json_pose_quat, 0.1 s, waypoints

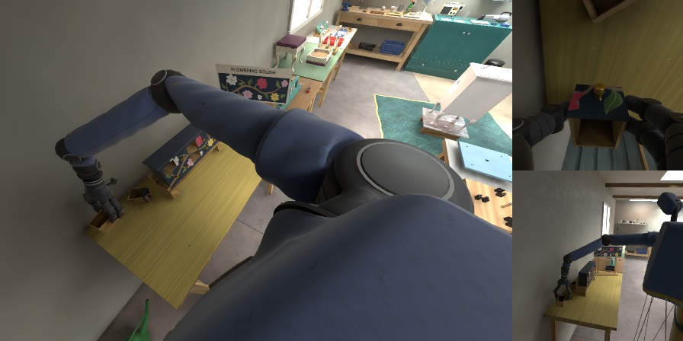R 827 220 98, -16 36 -92, -90 -44 -1, 65, tips 0 -44 176, 15 43 178, -15 43 178. Base. Camera 112 -55 864, 43 -42 -80, -70 -71 0
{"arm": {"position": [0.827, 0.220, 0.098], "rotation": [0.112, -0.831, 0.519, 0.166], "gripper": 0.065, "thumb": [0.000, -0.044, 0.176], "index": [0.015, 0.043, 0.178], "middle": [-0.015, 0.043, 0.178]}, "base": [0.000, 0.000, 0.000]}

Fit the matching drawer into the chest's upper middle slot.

{"arm": {"position": [0.828, 0.220, 0.100], "rotation": [0.109, -0.832, 0.517, 0.170], "gripper": 0.050, "thumb": [0.000, -0.029, 0.174], "index": [0.015, 0.032, 0.176], "middle": [-0.015, 0.032, 0.176]}}
